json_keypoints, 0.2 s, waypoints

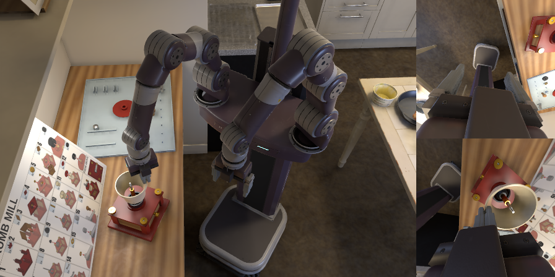R 418 -235 222, 0 0 -100, 85 -53 0, 5. L 346 56 336, 0 0 -100, 0 -100 0, 94. Base. Camera 883 302 1292, -53 -33 -78, -53 85 0
{"right": {"points": [417.7, -234.9, 342.0, 407.6, -228.1, 222.0, 428.8, -241.5, 222.1]}, "left": {"points": [346.0, 56.0, 456.3, 346.0, -1.0, 336.3, 346.0, 113.0, 336.2]}, "base": [0.0, 0.0, 0.000]}

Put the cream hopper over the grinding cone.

{"right": {"points": [417.7, -233.9, 326.0, 410.6, -228.8, 205.9, 427.5, -239.5, 206.1]}, "left": {"points": [346.3, 56.3, 456.1, 346.0, -0.6, 336.1, 346.1, 113.4, 336.1]}, "base": [0.1, -0.1, 0.000]}
